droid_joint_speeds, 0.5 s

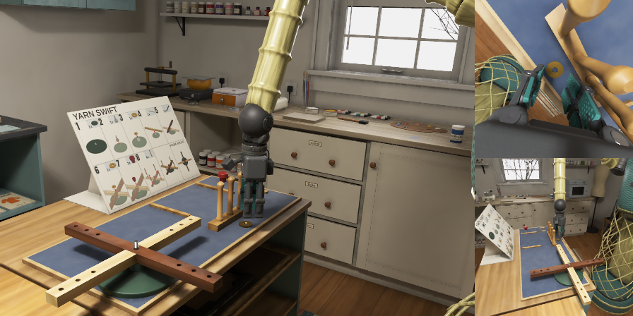R joints 117 17 13 112 -72 -21 38, 626 -229 61, 0 0 -100, 40 -92 0, 43. Torso joints 845. Base. Camera 376 868 525, 25 -93 -28, -96 -27 4

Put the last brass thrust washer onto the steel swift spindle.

[0.00, 0.00, 0.00, 0.00, 0.00, 0.01, 0.00, 0.62, 0.000, 0.000, 0.000, 0.000]
